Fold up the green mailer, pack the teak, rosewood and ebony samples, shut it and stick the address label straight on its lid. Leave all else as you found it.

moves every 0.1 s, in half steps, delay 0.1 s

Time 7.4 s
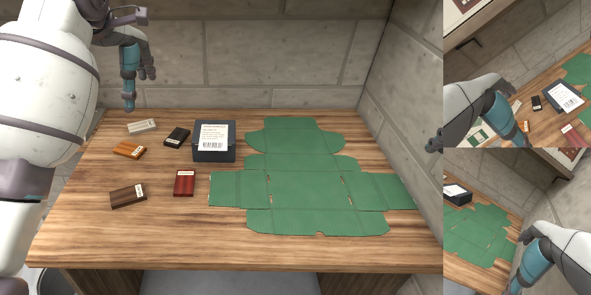C540 R595584337500600500508500600119t521486652i530630654m506630655e580610234 L451576395500600500492500400119t521513652i530370654m506370654e425584277

hold
E509502
E532505
E565511
E599517
E627522
E642525
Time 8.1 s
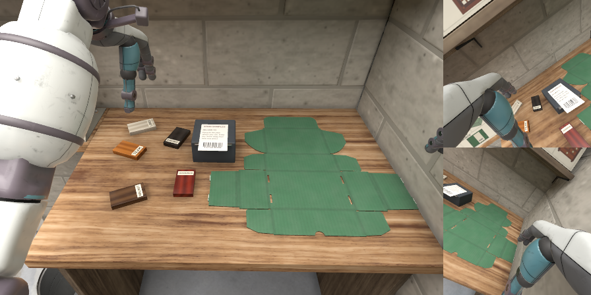C540 R595584337500600500508500600119t521486652i530630654m506630655e580610234 L451576395500600500492500400119t521513652i530370654m506370654e425584277

E644525
E631522
E606518
E569512
hold
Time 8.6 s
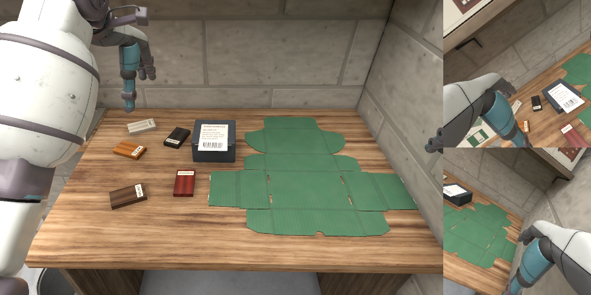C540 R595584337500600500508500600119t521486652i530630654m506630655e580610234 L451576395500600500492500400119t521513652i530370654m506370654e425584277

hold
hold
hold
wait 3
B500501499
B501505498
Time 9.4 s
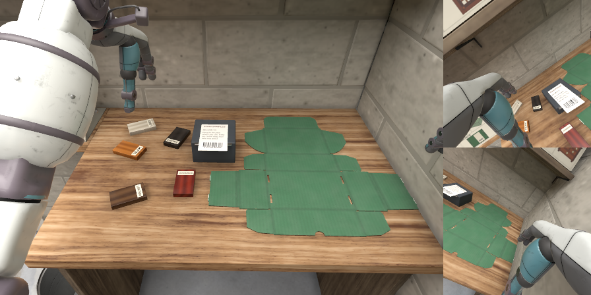C540 R595584337500600500508500600119t521486652i530630654m506630655e580610234 L451576395500600500492500400119t521513652i530370654m506370654e425584277

B501510497
B502515495
B502519493
B503523491
B503526490
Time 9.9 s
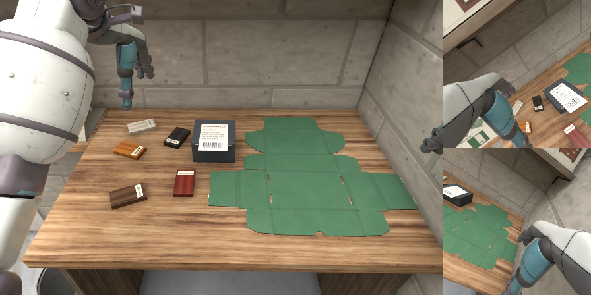C540 R591584336500600500509500600119t521486652i530630654m506630655e573610234 L448576397500600500491500400119t521513652i530370654m506370654e419584280

B503530489
B504533488
B504535487
B504537486
B505538486
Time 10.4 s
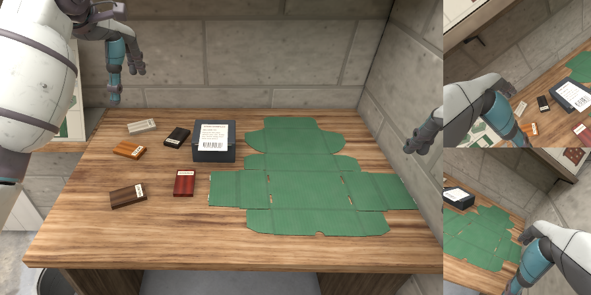C540 R581584336500600500514500599119t521486652i530630654m506630655e558610234 L440576403500600500486500401119t521513652i530370654m506370654e407584287

B505539486
B505539486
B505539485
B505538485
B504537486
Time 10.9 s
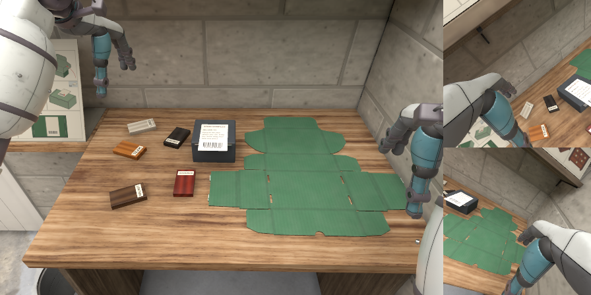C540 R569584336500600500519500598119t521486652i530630654m506630655e540610236 L432576411500600500481500402119t521513652i530370654m506370654e392584297

B504535488
B504532489
B503528489
B503525490
B503522492
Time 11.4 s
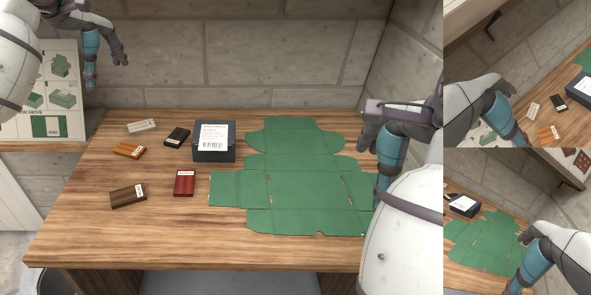C540 R558584337500600500523500597119t521486652i530630654m506630655e526610238 L425576417500600500477500403119t521513652i530370654m506370654e381584305

B502518494
B501513495
B501508497
hold
hold
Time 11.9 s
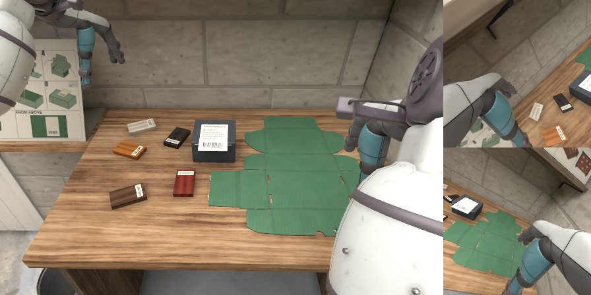C540 R554584338500600500525500597119t521486652i530630654m506630655e521610239 L422576420500600500475500403119t521513652i530370654m506370654e377584308

hold
hold
hold
hold
hold
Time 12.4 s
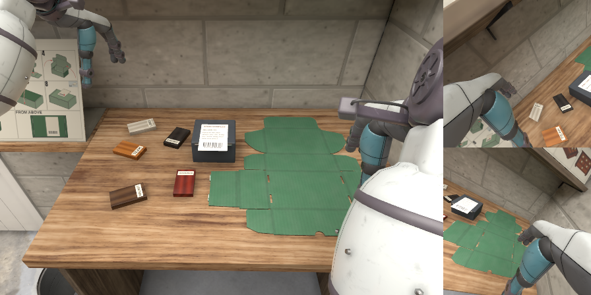C540 R554584338500600500525500597119t521486652i530630654m506630655e521610239 L422576420500600500475500403119t521513652i530370654m506370654e377584308

hold
hold
E488498
E466495
E434490
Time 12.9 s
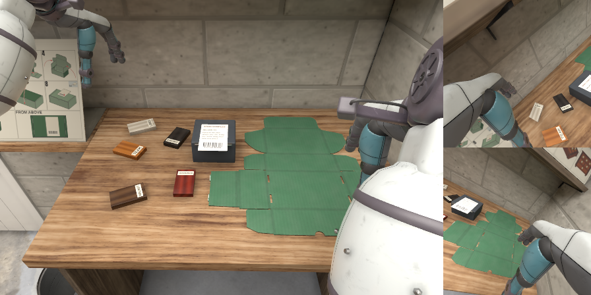C540 R554584338500600500525500597119t521486652i530630654m506630655e521610239 L422576420500600500475500403119t521513652i530370654m506370654e377584308

E402485
E374481
E353478
E340477
E335476
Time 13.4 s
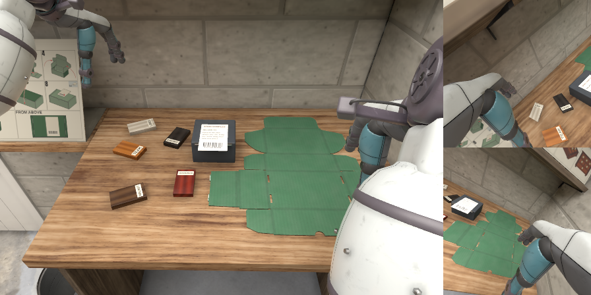C540 R554584338500600500525500597119t521486652i530630654m506630655e521610239 L422576420500600500475500403119t521513652i530370654m506370654e377584308

E341477
E355479
E378482
E408486
E442491
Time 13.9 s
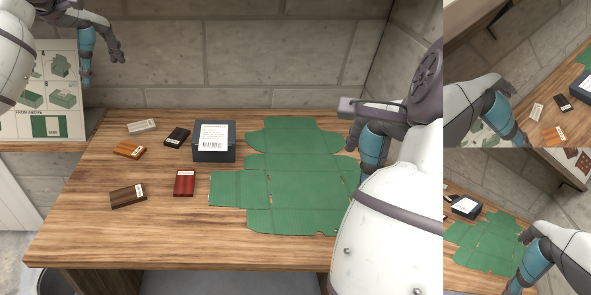C540 R554584338500600500525500597119t521486652i530630654m506630655e521610239 L422576420500600500475500403119t521513652i530370654m506370654e377584308

hold
hold
hold
hold
hold
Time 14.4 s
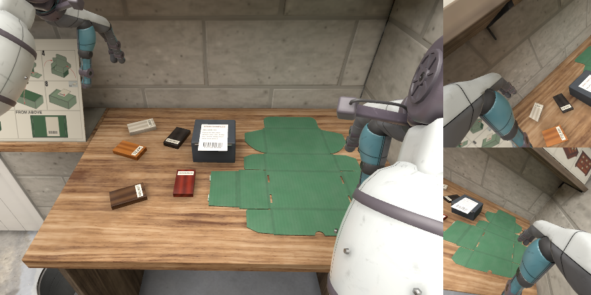C540 R554584338500600500525500597119t521486652i530630654m506630655e521610239 L422576420500600500475500403119t521513652i530370654m506370654e377584308

hold
R502508511500484500500t500501500i500499500m500499500e544494484 L525520472500496500500t500499500i500501500m500501500
R506514520500468500500t500503501i500498501e583486471 L552540443500492500500t500497501i500502501
R510522522500462500500t500511503i500492502m500494500e579484478 L570554427500490500500t500488503i500509502m500506500
R512520523501462502500t500503501i500497501m500498500 L569548430501490502500t500496501i500504501m500502500
R506520525501460502500 L565550430498490501500m500503500
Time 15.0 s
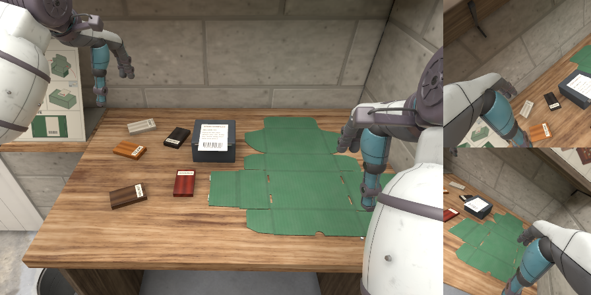C540 R556588342501600499501501600111t521494654i530624655m506626654e535608235 L434585407500600501482501402109t522505654i530377655m506374654e382593299

R506518527500460500500t500498499i500500499m500498500 L561550432498488501500t500499500i500499500
R504520526500462500500t500501500i500499500m500498500 L563550431498488501500t500501500e511532458
R508520523500462500500t500506501i500496501m500497500 L565552430498490501500t500498500i500503500m500504500e495526463
R508518523501462502500t500501500i500499500m500498500 L565550430500490500500t500498500i500501500m500501500e503526460
R507520526501462502500t500502500i500499500m500499500 L565550430499490498500t500490501i500505501m500503500e509526461
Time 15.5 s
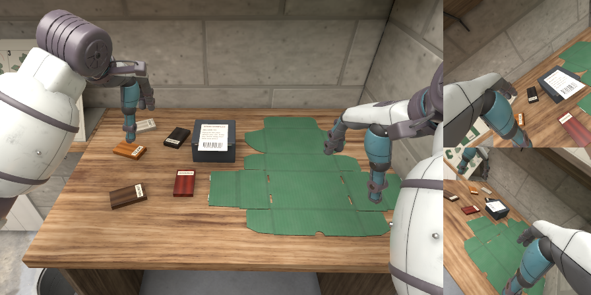C540 R557593349502600499466502594107t521495654i530622655m506624654e543603238 L450598390500600501492501400107t522505654i530378655m506377654e385602287

R507520526500462500500t500508501i500495500m500497500 L565552430497490499500t500501499i500500499m500503500e497516473
R506520525500462500500t500501499i500499499 L560556438498490501500t500499499i500502499m500505500e490510480
R506518525500462500500t500499500i500501500m500499500 L547568463i500501499e498512478
R506520525498462501500t500503500i500499500m500497500 L530578488499496498500t500497500i500501500e504516473
R507520526498462501500t500500499i500499500m500499500 L513558499t499500500i500501500
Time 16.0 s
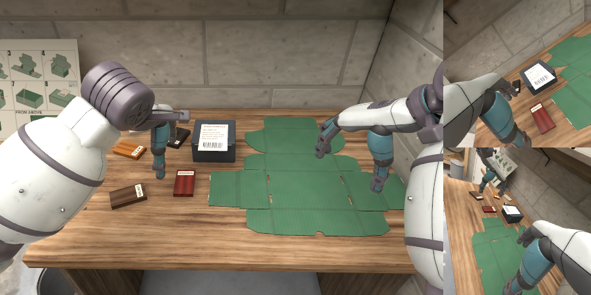C540 R559598355502600499435502576103t521498654i530620655m506621654e550596245 L464614377500600500499500400100t522502653i530381655m506382654e385606280

R507518526500462500500t500502499i500497499m500495500 L504520502t500501500
R506518525500462500500t500499500i500501500m500499500 Lt500501500
R506520525500462500500t500507501i500495501m500495500 L500500500500500500500
R506520525500462500500t500502500i500497500m500498500e531460530
R506520525500462500500t500501500i500499500m500499500e535456530
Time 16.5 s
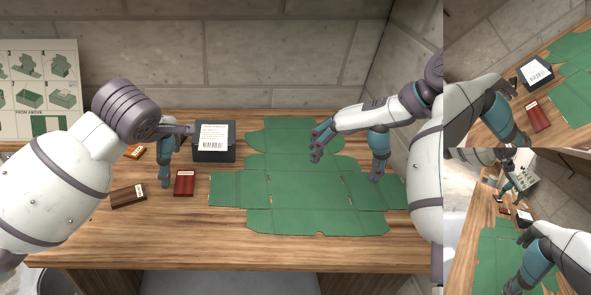C540 R560603362503600499413503549092t522503654i530615655m506616654e556587253 L465617377500600500499500400100t521502653i530382655m506382654e385607279

R508518523499462498500t500509500i500495500m500496500
R505518523500462500500t500501500i500499500m500497500
R502518522500462500500t500500499i500498499m500496500e521452536
R503522519500462500500t500501500i500500499e521450534
R507526519502466499500t500509500i500495500m500497500
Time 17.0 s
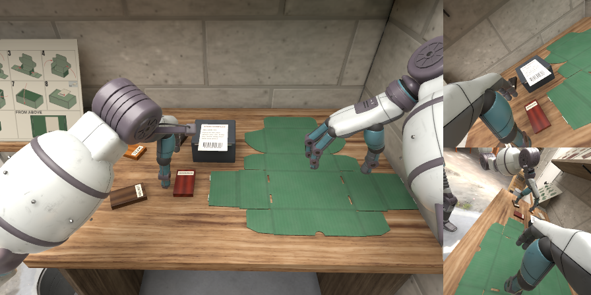C540 R562608367503600499402503519087t521505653i530613655m506612654e561578261 L465617377500600500499500400100t521502653i530382655m506382654e385607279

R507538519500470500500t500501500i500498500m500499500
R504566514499482498500t500497500m500499500
R502584511
R500564504
R501522502
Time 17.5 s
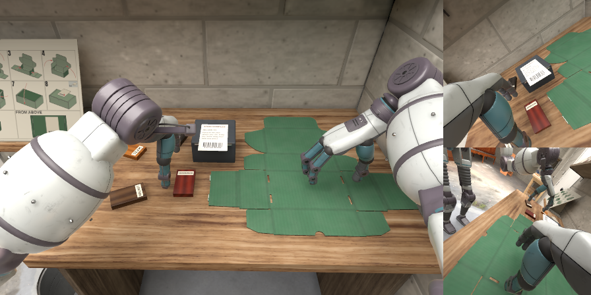C540 R563624370503600499400503502084t521506654i530610654m506611654e559572269 L465617377500600500499500400100t521502653i530382655m506382654e385607279

hold
R499500498 L499500498
hold
hold
hold
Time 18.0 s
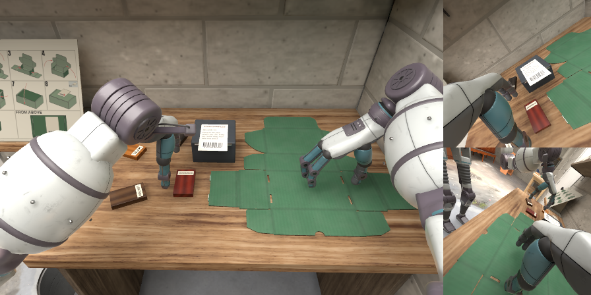C540 R563624371504600500400504502085t521506654i530610654m506611654e559572269 L465617377500600500499500400100t521502653i530382655m506382654e385607279

R500500500
R498500501
hold
hold
hold
L525528498500502500500e507500500
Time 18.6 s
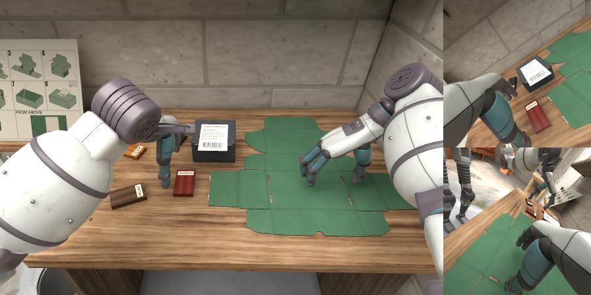C540 R563624371504600500400504502085t521506654i530610654m506611654e559572269 L465617377500600500499500400100t521502653i530382655m506382654e385607279

L547554499500504500500e499492513
L544564498e496494512
L525550503e498498504
R500500500 L512544500
L502534499
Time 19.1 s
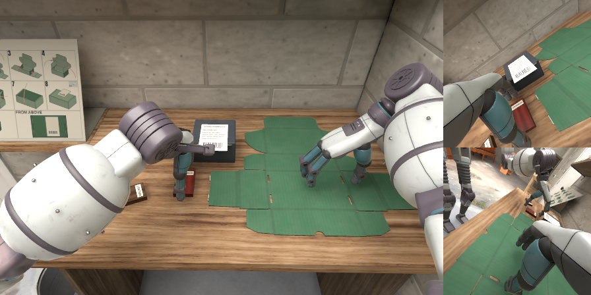C540 R563624371504600500400504502085t521506654i530610654m506611654e559572269 L473630377500600500498500400100t521502653i530382655m506382654e385606280

L499522498
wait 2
Lt500499500i500501500m500502500
Lt500498500m500501500
Lt500492501i500505501m500503500
Lt500486501i500509501m500505500
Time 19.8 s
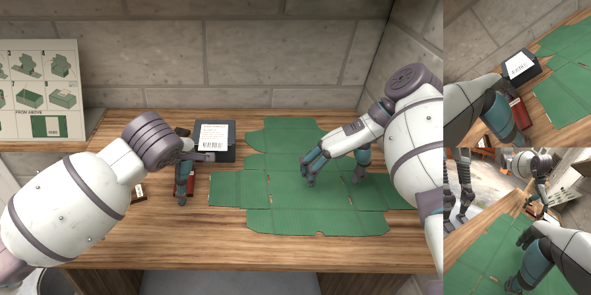C540 R563624371504600500400504502085t521506654i530610654m506611654e559572269 L473633377500600500498500400097t521501653i530383655m506383654e385607279

hold
Lt500487500i500509500m500506500
Lt501488500i500509500m500505500
hold
Lt501486499i500511500m500506500
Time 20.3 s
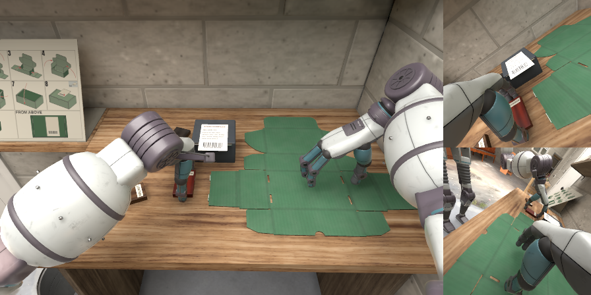C540 R563624371504600500400504502085t521506654i530610654m506611654e559572269 L473633377500600500498500400081t521490654i530390655m506389654e385607279

hold
hold
Lt501485499
hold
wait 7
L496458500
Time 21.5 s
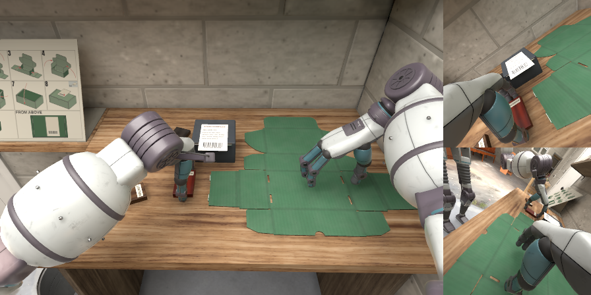C540 R563624371504600500400504502085t521506654i530610654m506611654e559572269 L473633377500600500498500400080t522491654i530390655m506390655e385607279

L483420499
L448424500500504500500
L412466497498506501500
L391494496498508501500e405496485
L388496500500508500500e400490481
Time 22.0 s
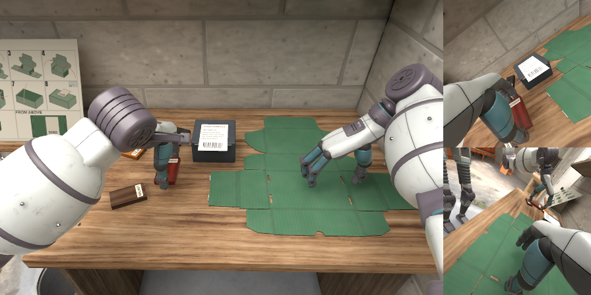C540 R563624371504600500400504502085t521506654i530610654m506611654e559572269 L458620377500600500494500400080t522491654i530390655m506390655e373605279

L388498500500506500500e402488477
L392498498500506500500e406486472
L391502496498508501500e405482470
L390498499498506501500e407478469
L390498499499506498500
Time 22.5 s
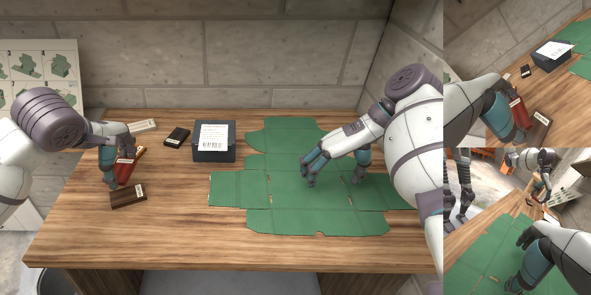C540 R563624371504600500400504502085t521506654i530610654m506611654e559572269 L432620376500600501488501401080t522491654i530390655m506390655e352602274

L396508497499506498500
L418536498500506500500
L445562499
L473566498
L491546501
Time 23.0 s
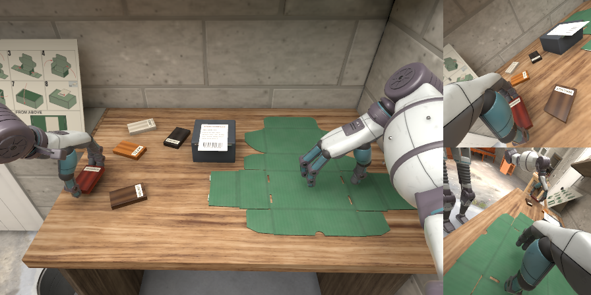C540 R563624371504600500400504502085t521506654i530610654m506611654e559572269 L411629376500600500483500401080t522491654i530390655m506390655e334598264

L500524500
hold
hold
hold
L500500500
hold
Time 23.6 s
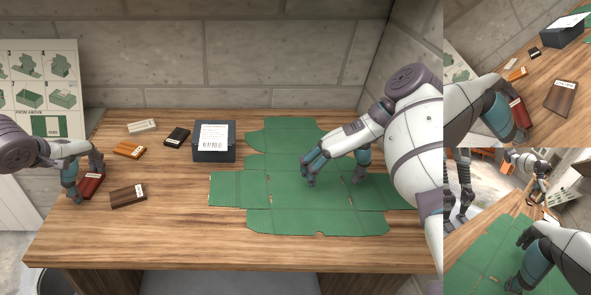C540 R563624371504600500400504502085t521506654i530610654m506611654e559572269 L410633376500600501484501401080t522491654i530390655m506390655e334599261

hold
L500498500
hold
Lt501487500i499509500
L500498500t501491500i499507500m500503499
Lt500494500i499505500m500502500
L500498500t500498500i500502500m500501500
L500492500t499500500i501500500m500499500
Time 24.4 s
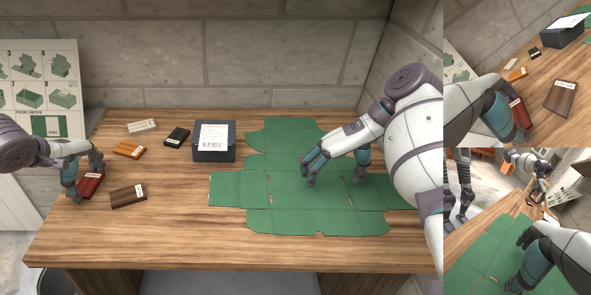C540 R563624371504600500400504502085t521506654i530610654m506611654e559572269 L410633376500600501484501401082t522492654i529390655m506390654e334599261

L500468500t500501500i501499500m500499500
L503442501t500499500
L513430494t500499500m500499500
L530436483t500501500i500498500m500498500
L556448472t500507500i500494500m500495500
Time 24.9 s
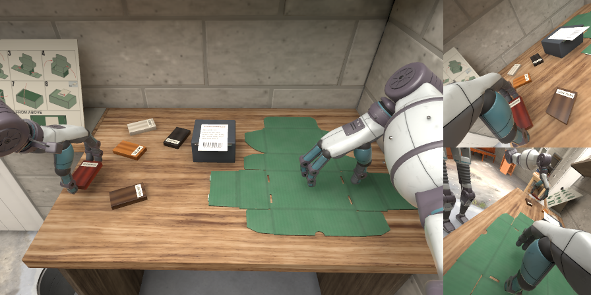C540 R563624371504600500400504502085t521506654i530610654m506611654e559572269 L413620374500600501484501401084t521493653i530388655m506388654e334597265

L570456465t500510500i499491500m500494500
L550476475t500508500i499494500
L520492490t500503500i500498500
L500500500i500502500
hold
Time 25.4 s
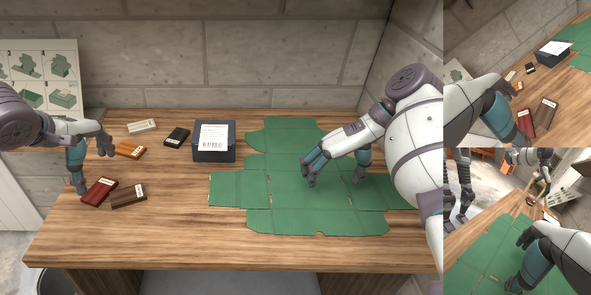C540 R563624371504600500400504502085t521506654i530610654m506611654e559572269 L423614369500600501484501401100t521502654i530381655m506382654e340599268

hold
hold
Li500499500m500501500
Lt500503500i498496500m500517497
Lt500507499i495492499m501547478
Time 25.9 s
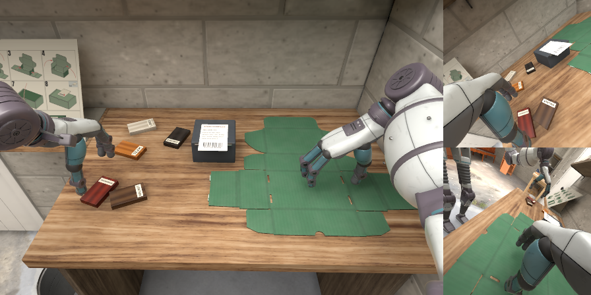C540 R563624371504600500400504502085t521506654i530610654m506611654e559572269 L423614369500600501484501401099t521503654i529380655m506387654e340599268

Lt500510499i493491498m502554456
Lt500509499i494493498m502541451
Lm502517467
hold
Lm500502492
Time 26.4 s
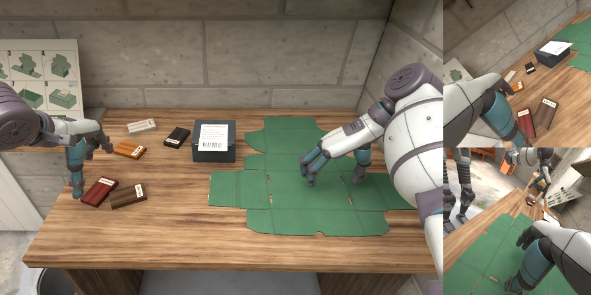C540 R563624371504600500400504502085t521506654i530610654m506611654e559572269 L423614369500600501484501401086t521514652i522371653m508445600e340599268

Lm500500494
L518500495500510500500t500498501i500502501
L553498490500524500500t500495502i500505502m500500497e507494522
L579498486500534500500t500497501i500502501m500500499
L585498484498538501500t500496501i500504501
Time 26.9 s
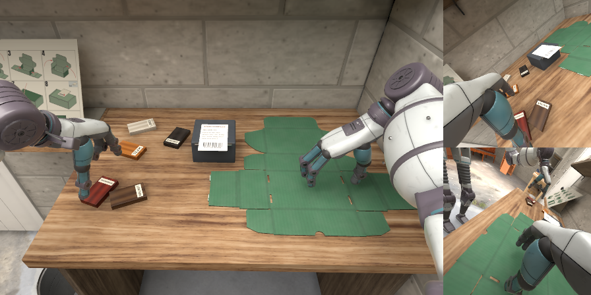C540 R563624371504600500400504502085t521506654i530610654m506611654e559572269 L432614368500600501470501405079t521510653i522375654m508446592e342598272

L586498483499540498500t500499500i499500500m500500501
L586496483499540498500
L586498483499540498500t500499500i500501500
L586498483499540498500
L586498483499540498500t500498500i501502500
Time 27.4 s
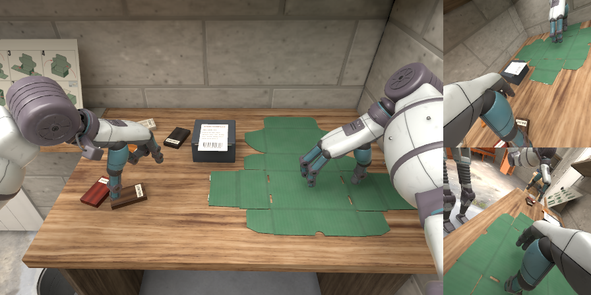C540 R563624371504600500400504502085t521506654i530610654m506611654e559572269 L454613363499600500438500421076t522508653i521377655m508446593e350597281

L586498483499540498500t500496501i500504501m500500499
L586496483499540498500t500499500i500502500m500499500
L586498483499540498500t500498500i500502500m500499500
L586498483501540497500t500494501i500506501m500500498
L588498482501540497500t500499500i500501500m500501500
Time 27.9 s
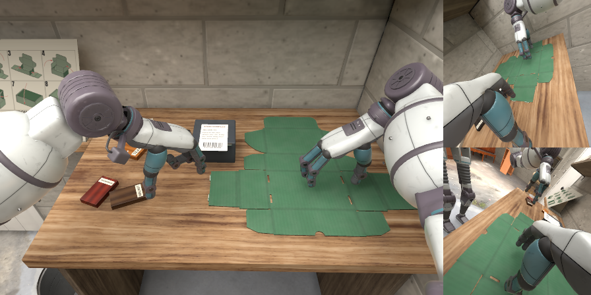C540 R563624371504600500400504502085t521506654i530610654m506611654e559572269 L477613359499600501414500448070t522504654i522381655m508445592e362595291

L586496483499540498500
L586496483499540498500t500497500i500503500m501500500
L585498484499538498500t500501499i500499499m500500501
L585498484499538498500t500498499i500502499
L583500485499540498500t500497499i500502499
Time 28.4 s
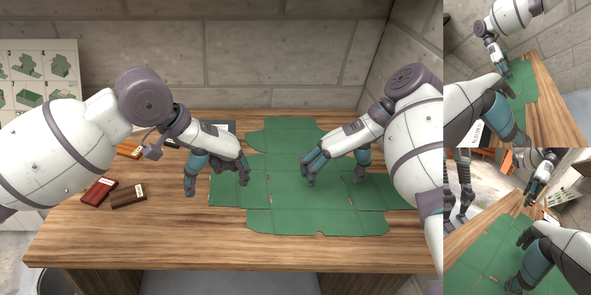C540 R563624371504600500400504502085t521506654i530610654m506611654e559572269 L499612354500600500402500481067t522502653i522383654m509446593e378591301

L579506486499538498500t500497500i500504500
L571530488499530498500t500498500i500501500
L564562492
L544566495
L522536498
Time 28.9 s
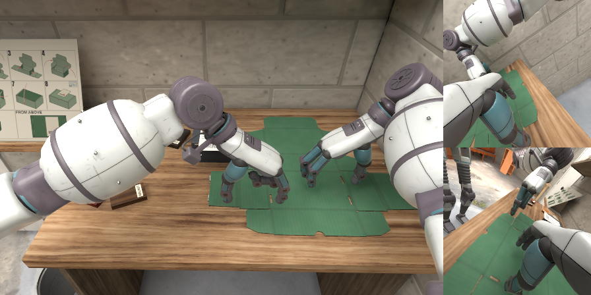C540 R563624371504600500400504502085t521506654i530610654m506611654e559572269 L515621351500600499400500503062t522499653i522386654m508446593e392589304

hold
hold
L497502499500500500500
R500516500 L498504501t500497500i500503500
R500544500 L498506501501500497500t500494501i500507501m500500498
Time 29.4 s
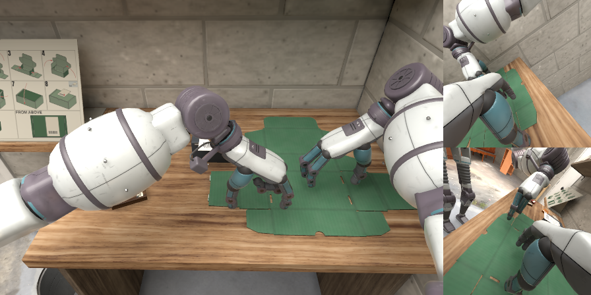C540 R563625371504600500400504502085t521506654i530610654m506611654e559572269 L517623352500600500400500502061t522498653i522387654m508446593e394590303

R500558500 L498510501t500496500i500504500m500499500
R500548500 L498512501500500496500i500503500
R501524502 L498508501500500496500t500494500i500506500m500500498
R500524500 L498514501500500496500t499499500i499502500m500501500
L500514504t500496500i500503500m500500501
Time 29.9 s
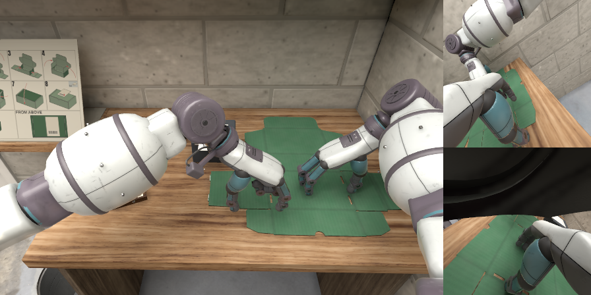C540 R563632371502600500400501502084t521506654i530610654m506610654e557572270 L516626351504600500400504502050t522491653i522395655m508446591e392592301

L502512506500500496500i500503500m500500501
L500510504t500493500i501508500m500500498
Rm499502502 L499510503500500496500t500499500i500502496m500500501
Ri500501501 L500508504t500498497i500502492m500500501
Rt500500499 L500510504500500496500t500496492i500500494
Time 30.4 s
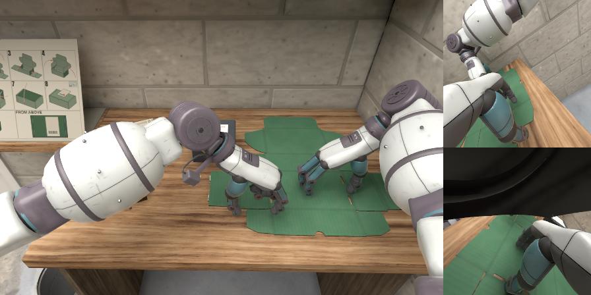C540 R563632371501600500400501502084t522505654i530610654m506609654e557572270 L516629351507600499400507502043t522487653i522401650m508446593e391594299

L502510506501500494500t500495499i500502501m500500499
Ri500501500 L499512506t499502501i500500498m500499500
Rm499503501 L499510506501500497500t500501498i501503492m500499500
L499510506500500496500t501496488m500500501
L500512504t501495489i501503492
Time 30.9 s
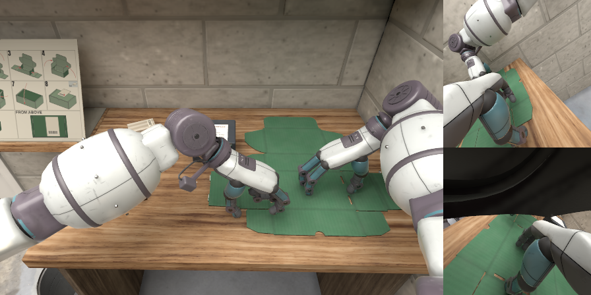C540 R563632371500600500400500502084t522505653i530610655m506610654e557572270 L516631352511599500401511502037t522482646i523404642m508445593e390595297

Ri500501500 L500512504500498496500t501496491i501504493
L500512504t501496492i501504495
Ri500501500 L499516506501500497500t501496494i501503498
Rm499503502 L500520504t501496497
Rm499504502 L500528504t500500502i500502499m500500499
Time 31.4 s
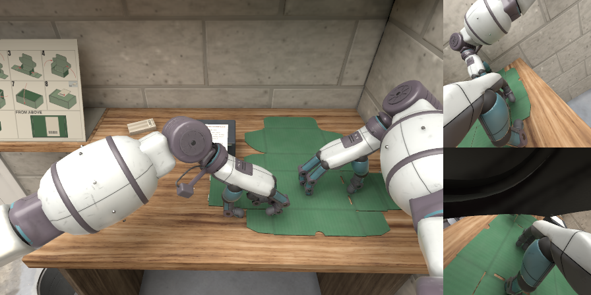C540 R563632371500600500400500502084t522505653i530610655m506610654e557572270 L516635352514599500401514502028t524475633i525409635m508445594e389597295

L502526503t500497501i500505498m500500496
Ri500502500 L502516503t500499499i500501500m500500499
L502514503499500498500i500501500
L502512503i500498501m500500502
hold
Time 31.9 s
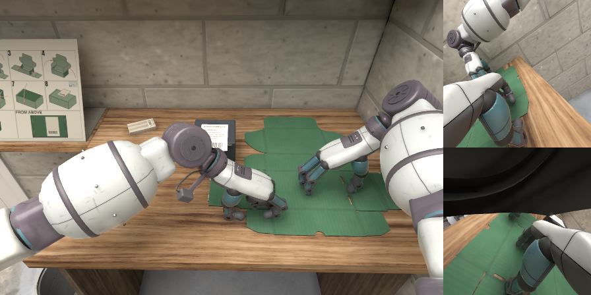C540 R563632371501600501400501502084t522505653i530610655m506610654e557572270 L515638352514599500401514502025t524474632i525411635m508446593e389597295

R498526501m499505502 Lt500500501
R500530500
R501532502
Lt500500502
Rt500500501m499505502
R498532501
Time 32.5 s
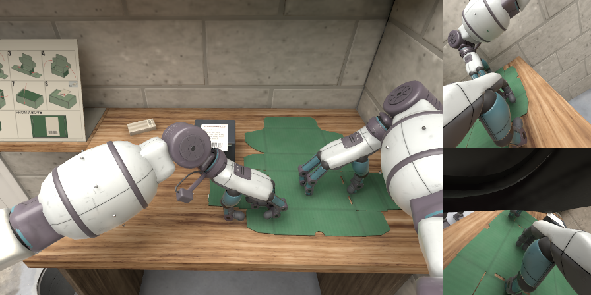C540 R563632371500600501400500502084t522506653i530610655m506610654e557572270 L515637352514599500401514502025t524473633i525411635m508445593e389597295

Lt501501502
R501530502t499500500m499506502 L505506504
R501526502 L505496504
R501524490 L505492492
R500522469t499499500 L502492473
